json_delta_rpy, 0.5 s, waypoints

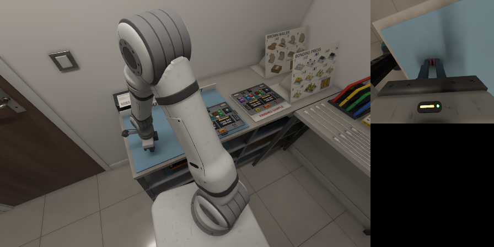R 405 180 26, 0 0 -100, 100 -6 0, 17. Base. Head -17 52. Camera -4 128 697, 59 -18 -78, -29 -96 0

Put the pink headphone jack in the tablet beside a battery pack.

{"arm": {"position": {"x": -0.3, "y": -5.0, "z": 27.0}, "rotation": {"roll": 0.2, "pitch": -0.3, "yaw": 0.8}, "grip": 0.08}, "base": {"forward": -0.6, "left": 0.0, "turn_left": 0.0}}
